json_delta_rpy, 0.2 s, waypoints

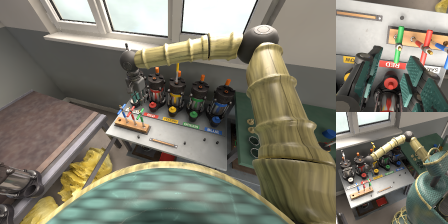R 629 183 324, -1 0 -100, 42 91 0, 40. Base. Camera 127 2 820, 64 2 -77, 3 -100 0

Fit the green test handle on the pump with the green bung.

{"arm": {"position": {"x": -7.0, "y": 7.7, "z": -43.2}, "rotation": {"roll": 0.0, "pitch": 0.0, "yaw": 9.0}}}
